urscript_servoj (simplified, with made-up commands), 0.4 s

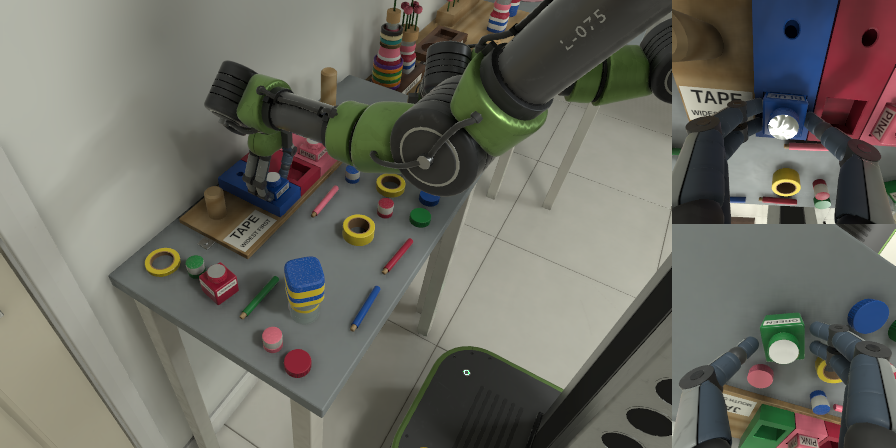R joints -23 -9 96 -40 -82 -94, 410 -156 39, 0 0 -100, -51 86 0, 55, tips 0 -37 145, 12 36 147, -12 36 147. L joints -5 22 60 40 -80 89, 591 106 55, 1 0 -100, 1 -100 0, 39, tips 0 28 145, 12 -28 147, -12 -28 146. Torso joints 816. Base. Camera 135 650 689, 35 -59 -72, -84 -53 3
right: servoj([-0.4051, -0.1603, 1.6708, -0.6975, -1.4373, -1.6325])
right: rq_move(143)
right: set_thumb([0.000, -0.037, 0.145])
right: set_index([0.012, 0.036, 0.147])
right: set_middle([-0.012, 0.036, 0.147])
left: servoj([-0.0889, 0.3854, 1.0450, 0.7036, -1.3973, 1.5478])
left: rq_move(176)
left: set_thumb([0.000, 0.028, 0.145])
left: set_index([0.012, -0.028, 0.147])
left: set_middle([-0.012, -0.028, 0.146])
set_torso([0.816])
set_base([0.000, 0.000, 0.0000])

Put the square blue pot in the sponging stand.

right: rq_move(167)
right: set_thumb([0.000, -0.030, 0.145])
right: set_index([0.012, 0.029, 0.147])
right: set_middle([-0.012, 0.029, 0.147])
left: rq_move(169)
left: set_thumb([0.000, 0.030, 0.145])
left: set_index([0.012, -0.031, 0.147])
left: set_middle([-0.012, -0.031, 0.146])
set_base([0.000, 0.000, -0.0001])
